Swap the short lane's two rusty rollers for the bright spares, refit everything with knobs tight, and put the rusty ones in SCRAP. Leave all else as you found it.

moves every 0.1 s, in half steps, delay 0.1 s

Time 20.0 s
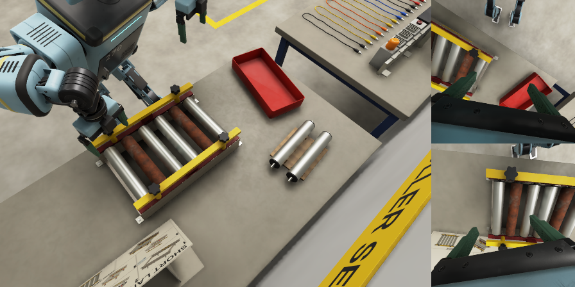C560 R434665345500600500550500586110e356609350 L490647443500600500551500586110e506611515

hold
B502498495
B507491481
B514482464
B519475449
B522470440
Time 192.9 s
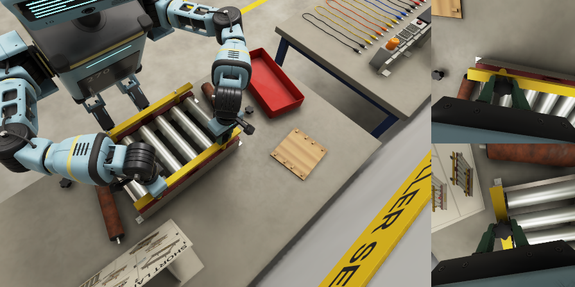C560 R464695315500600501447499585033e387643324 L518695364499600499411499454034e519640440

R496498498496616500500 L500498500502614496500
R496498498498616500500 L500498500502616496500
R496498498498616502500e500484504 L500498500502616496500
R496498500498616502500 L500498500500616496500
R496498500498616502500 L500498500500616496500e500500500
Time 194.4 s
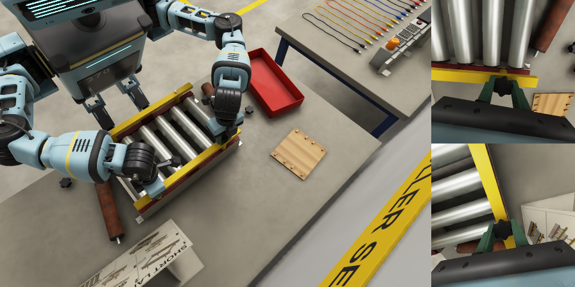C560 R463695315500600500554500416033e387636325 L518695364500600500588500548034e519644440

hold
hold
R500496500500500502519 L500498498498498498519
hold
hold
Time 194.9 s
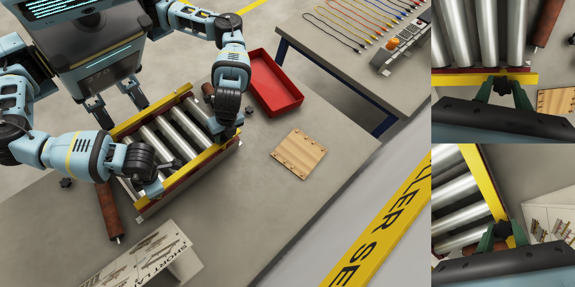C560 R463694315500600500553500415049e387635326 L518694363500600500589500546053e519644440

L500502502500500500500
R500502500500492500500e498494502 L500502502500492500500
R500502500500452500500e498500500 L500500500500452500500
R500500500500408500500 L500498500500408500500
R500500500500390500500e498510496 L500498500498388500500
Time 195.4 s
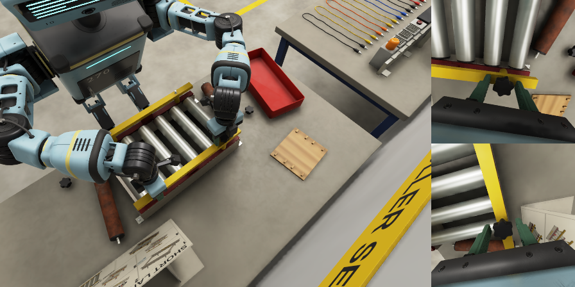C560 R463694315500600500580500439052e387636325 L518694364501600500567500574053e519644440

R500500500500386502500 L500500500498386500500
R500500502500384502500e500508498 L500500500498384500500
R500502500502384502500 L500502500500384500500
R500500500502384500500e498506498 L500500500500384502500
R500502500502386500500 L500500500498386502500e500490500
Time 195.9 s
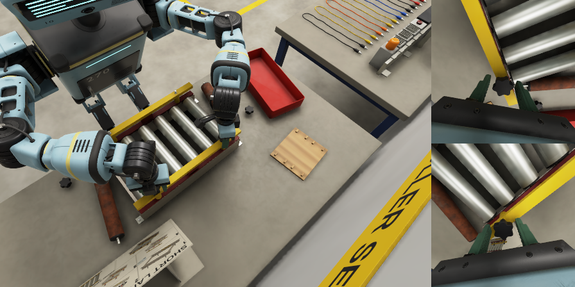C560 R463695315499600500595501532052e387638325 L518695364501600500475500597053e519643440

R500498500500386500500 L500498500498386500500
R500498500500384500500 L500498500498384500500
R498504500500386502500 L500504500500384500500
R500500498500386502500e500508500 L502500500500386500500
R500500500500384502500 L500500500498386500500e498486502
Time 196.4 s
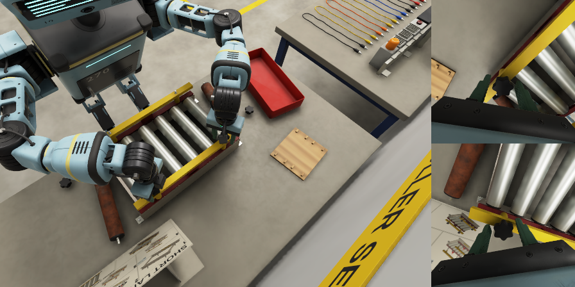C560 R463695315500600500505500600052e387641324 L518695364500600500401500513053e519641440

R500498500500384500500 L500500500498384500500
R500498500502384500500e500506498 L500498500498384500500
R500500500500384502500 L500500500500384500500
R500500500500386502500e502502498 L500500500500386500500
R500502502500384502500 L500500500500384500500
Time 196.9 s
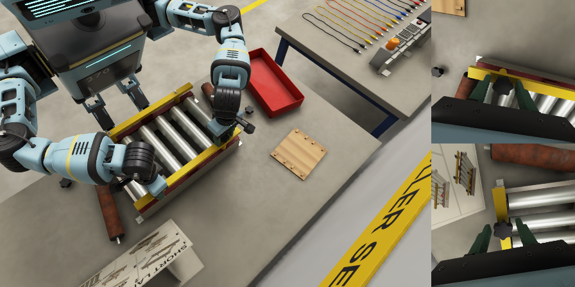C560 R463694315500600500419500559052e387642324 L518695364501600500435500424053e518638440

R500500500502384500500 L500498500498384500500
R500500500502386500500e500500498 L500498500498386500500
R500500498500386500500 L500500500498386500500
R502498500500384500500 L500500500498386500500e496486498
R500500500500384500500 L500500500500384500500
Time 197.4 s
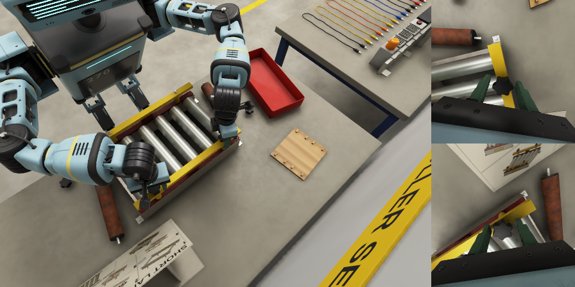C560 R463694315500600500416500446052e387644324 L518694364501600500547499412053e518636440

R500500500500394500471 L500500500500392502471
R500502500500434502500 L500500500498432500500
R500500500500476502500
L500500500500498500500
R498500500500508500500 L500500500500508500500
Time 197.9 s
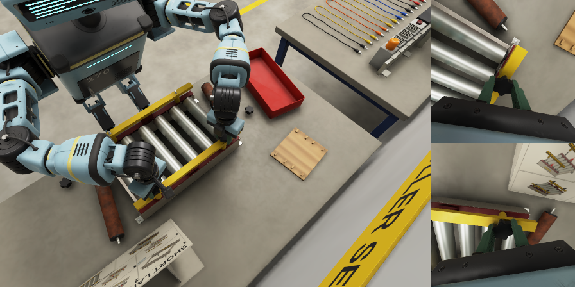C560 R463695315499600500454499411033e387645324 L518694364501600500584499446034e517634440

R498500500500550500500e496494500 L500500500500548500500
R500500500500594498500 L500500500502592500500
R500500500500612498500e498492500 L500500500502610500500e502508498
R500500500498616498500 L500500500502614500500
R498500500498616498500 L500500500502616498500
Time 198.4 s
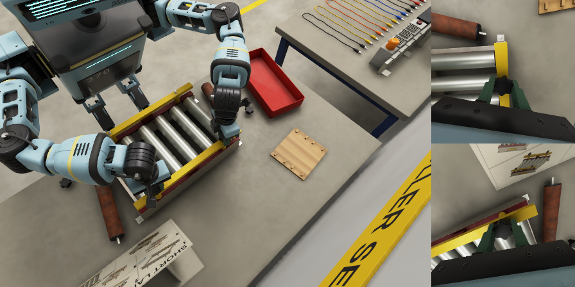C560 R463695315499600500404499471033e388644324 L518694364500600499521499402034e518637441

R498500498498616498500e496492498 L500502500504616498500
R498500498498618498500 L500502500504616498500
R498500498496618498500 L500502500502616498500e500506496
R498500498496616498500 L500502500502614496500
R498500498496614500500 L500502500502614496500
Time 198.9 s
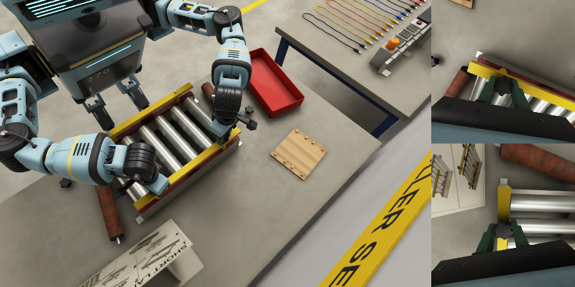C560 R463695315500600501430499571033e387642324 L518694364499600499423499436034e519639441

R498500498496616500500e498490500 L500502500502616496500e498506496
R498500498496616500500 L500502500502616496500
R498500498496616500500 L500502500502616496500
R498500498496616500500e500486502 L500502498500616496500
R498500498496616500500 L500502498500616496500
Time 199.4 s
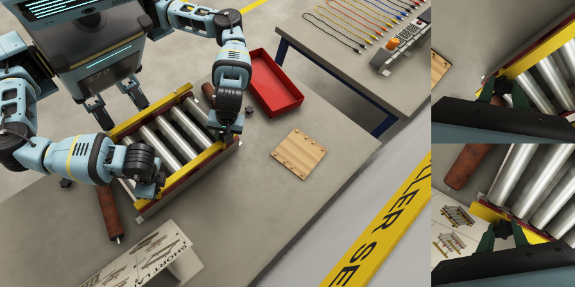C560 R464695315500600501531499595033e387641324 L518694364499600500408499538034e519642440

R498500498496616502500 L500502498500616496500
R498500498496616502500e504488504 L500502498500614496500
R498500500496616502500 L500502498500616496500e502500502
R498500500498614502500 L500502500500616496500
R498500500498616502500 L498502500500616498500
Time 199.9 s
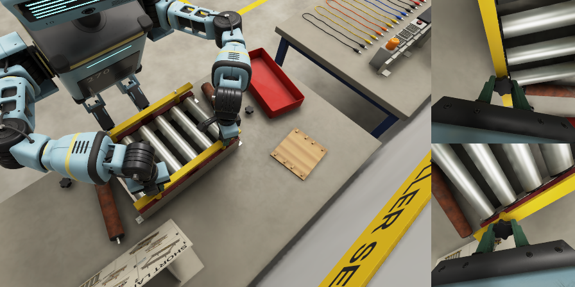C560 R464695315501600500599499516033e387638325 L518695364500600500492500600034e519643440

R498500500498616502500e502490504 L498502500500614498500
R498500500498616502500 L498502500500616498500
R498500500498614502500e504486506 L498502500500616498500
R498500500498608502500 L498502500500608498500
R498500500500566502500 L498502500500566498500
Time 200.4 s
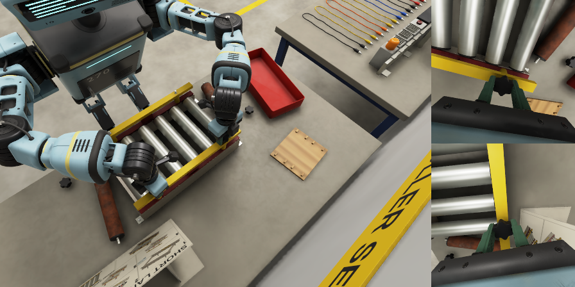C560 R463695315500600500569500427033e387636325 L518695364500600500578500563034e519644440

R498500500500524502500 L498502500500524498500
hold
hold
R498500500500498502519 L500502500500500498519
hold
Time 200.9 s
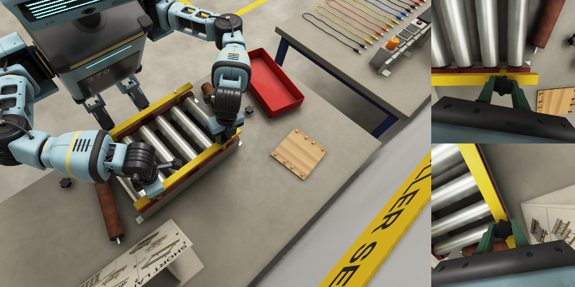C560 R463695315500600500553500415033e387636325 L518695364500600500589500546034e519645440

hold
hold
R500500500500492500500 L500498500500490500500
R500500500500452500500e500498500 L500498500498450500500
R500500500500408500500 L500500500498408500500
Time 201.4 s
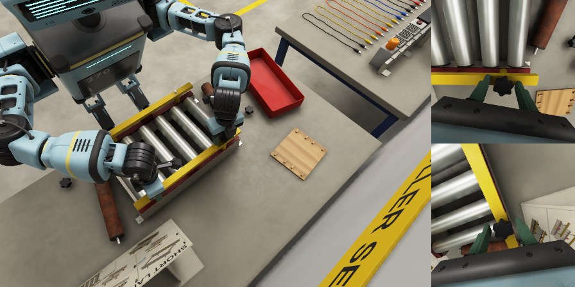C560 R463695315500600500566500424052e387636326 L518695364501600500580499560053e519645440

R500500500500388500500 L500500500498388500500
R500502500500386502500e500510498 L500502500498386500500e498488498
R500500500500384502500 L500500500498384500500
R502498500502386500500e500508498 L500498500498386502500
R500500500502384500500 L500500500498384502500
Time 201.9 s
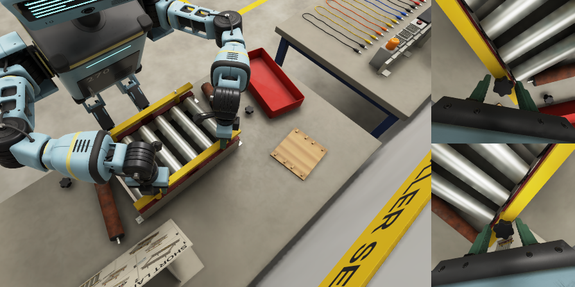C560 R463695315500600499599500511052e387638325 L518695364501600500497500600053e519643440

R500500500500384502500e500504500 L500500500500384500500
R500502500500386502500 L500502500500384500500
R500498500502384500500 L500498500498384500500
R500500500502384500500e502508498 L500498500498386500500
R500500500500386502500 L500500500498386500500e498486502
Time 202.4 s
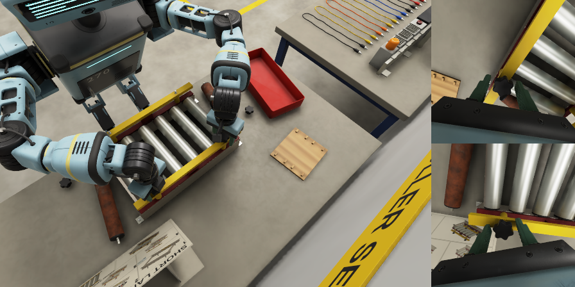C560 R463695315500600500526500597052e387641324 L518695364501600500406501533053e519642440

R500500500500384502500 L500500500498384500500
R500500500500384500500 L500498500498384500500
R500502500500386500500e498508496 L500502500500384502500
R500500500500386500500 L500500498500386500500
R500500500500386502500e500500498 L500500500498386500500
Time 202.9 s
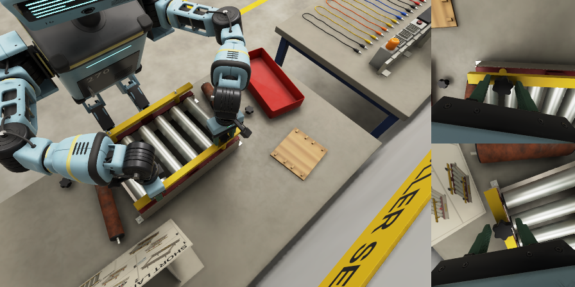C560 R463695315500600500426500567052e387643324 L518695363501600500427500431053e518639440

R500502500500386502500 L500500500498386500500
R500498500502384500500 L502498500500386500500
R500500500502384500500e500502498 L500500500500386500500
R500500498500384500500 L500502500498384500500e498488502
R500500500500386500500 L500500500498384500500
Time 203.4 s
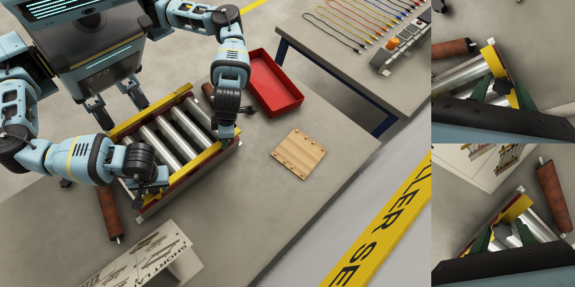C560 R463695315500600500406500466052e387643324 L518695364501600500527500404053e518637440

R500500500500384502500 L500496500498384500500
R500504500500394502471 L498502500500394500471
R502498500500434500500 L500500500500434500500
R500500500500476500500 L500500500500476500500
hold
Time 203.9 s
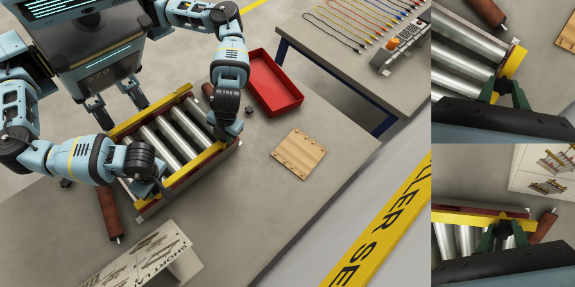C560 R463695315500600500453499411034e387645324 L518695363501600500585499447034e517635440

R498500500500508500500 L502500500500508500500
R498500500500550500500e496494500 L500500500500550500500
R498500500500594500500 L500500500500592500500e504506506
R498500500500612498500 L502500500500612500500
R498500500498616498500 L502500500502616500500
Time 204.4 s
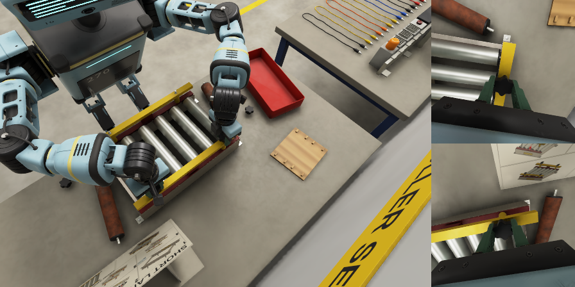C560 R463695315499600500419500441033e387644324 L518695364501600500552499415034e518636440

R498500500498618498500e498492500 L502500500502618500500e500506498
R498500500498618498500 L502500500502618500500
R498500500498620498500 L502500500502618498500
R498500500498618498500e496492498 L502500500502616498500
R498500500498616498500 L502500500502616498500
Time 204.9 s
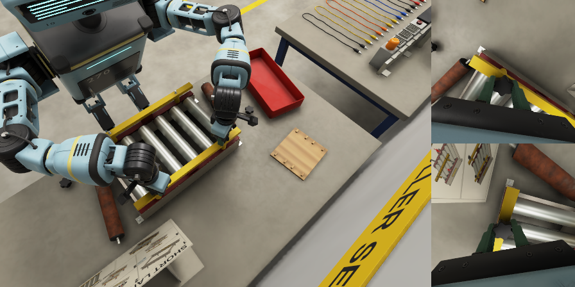C560 R463695315500600501416499554033e387643324 L518695364500600499438499422034e519639441

R498500498496618500500e498492500 L502500498502618498500
R498500498496618500500 L500500498502616496500
R498500498496618500500e498488502 L500500498502616496500e498504496
R498500498496618500500 L500500498500616498500
R498500498496616500500e502488502 L500500498500618498500
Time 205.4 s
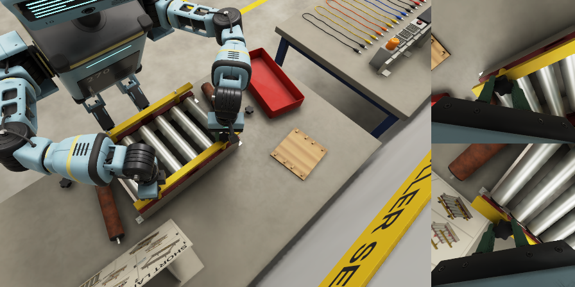C560 R463695315500600501511499599033e387642324 L518695364499600500402499520034e519641440

R498500498496616502500 L500500498500618498500
R498500498496616502500 L500500498500616498500
R498500498496618502500e502486504 L498500498500618498500
R498500498496616502500 L498500498500618498500
R498500498498616502500 L498500498500616498500
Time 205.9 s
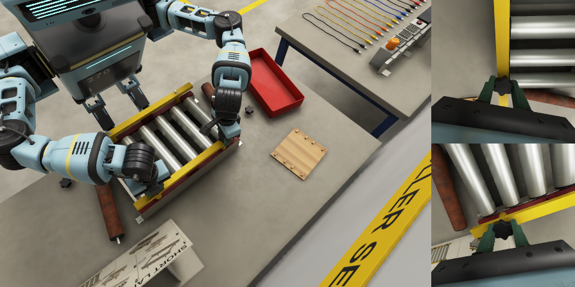C560 R464695315501600501593499536033e387639324 L518695364500600500475500597034e519643440

R498500498498616502500e504484506 L498500498500616498500
R498500498498616502500 L498500500500618498500
R498500500498610502500 L498500500500612498500
R498500500498572502500 L498500500500572498500
R498500500500532500500 L498500500500530498500
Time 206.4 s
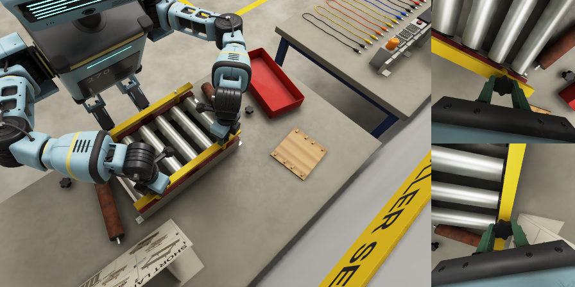C560 R463695315500600500586500449033e387637325 L518695364500600500561500580034e520645440

R498500500500514500500
hold
hold
hold
R498500500500508500518 L498500500500508498518
hold
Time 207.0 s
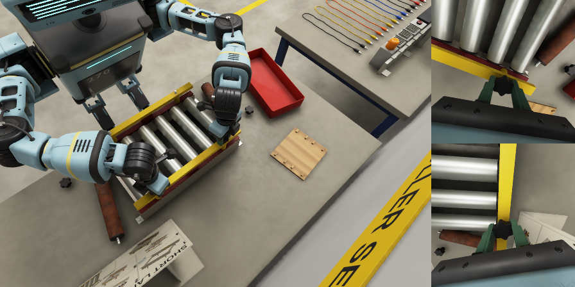C560 R463695315500600500584500446035e387637325 L518695364500600500562500578034e520645440

hold
L502500500500504500500
R502492500 L502492500
R500478500 L500478502e498482498
R500464500 L500466502
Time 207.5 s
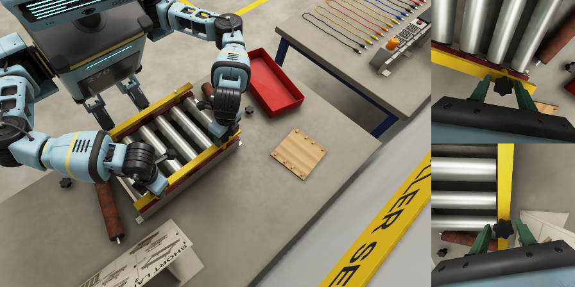C560 R463694315500600500583500444051e387636325 L518694363500600500565500576052e519644440

R500458500 L500460500
R490464504500490500500 L504464508502488500500
R470472506500476500500 L512470522500470500500
R438488510500454502500e438490480 L524486544500444500500
R408508516500428502500e406496472 L536502564500416500500
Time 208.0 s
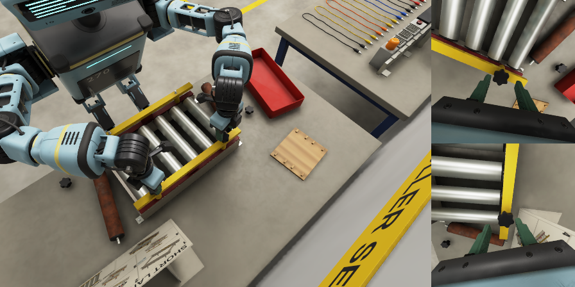C560 R460685316500600500587500451051e384632325 L519685366501600500557500582052e520639442

R390526520502414502500e388510470 L542516576498398500500
R380534520502408502500e380524474 L546526582498388500500
R378542522502406502500e380534482 L548538586500386502500
R378546522502406502500e378536492 L548546588500384502500
R380548522502406502500e378536502 L550554590500384500500
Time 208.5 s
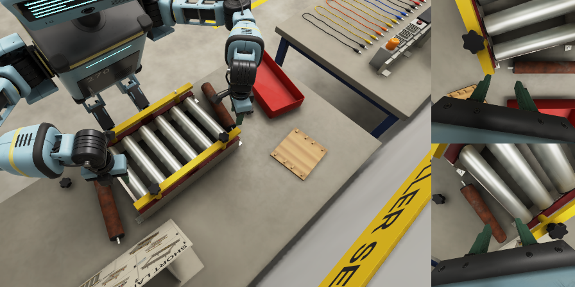C560 R428693321500600499593500536051e348638318 L532692389500600500457500590052e530642468

R382550522502410502500e384538512 L550560592500386500500
R382552522502414502500e386542522 L548570590500392500500
R382552522502416502500e380540534 L546574584498402500500
R384552520500420502500 L540568570498420500500
R390550520500426502500 L528554550500444500500
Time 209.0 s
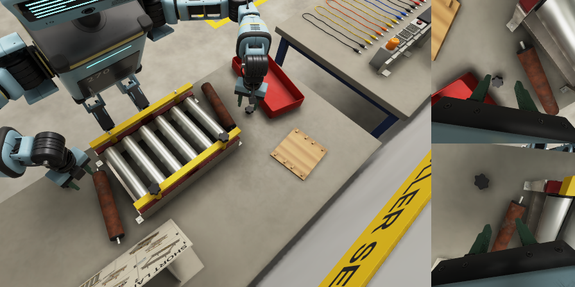C560 R395707327500600500537500593051e315649326 L545710413500600499401501512052e532650490

R408544516502438502500 L516534528500468500500
R432534512502456502500 L506516510
R458520508500474500500
R482508504500488500500 L500500500502500500500
hold
